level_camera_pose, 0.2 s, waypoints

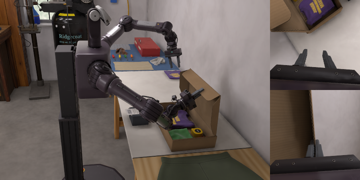R 406 591 1247, 81 -51 29, -50 -86 -10, 3. L 311 588 1638, 24 96 -17, -85 29 44, 46. Base. Camera 902, 2 43 90, 100 -4 0
R602648562581449529450414490003 L578647660524596483415529544046 B500500500

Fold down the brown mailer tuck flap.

R601647561587460529461408493009 L578647659
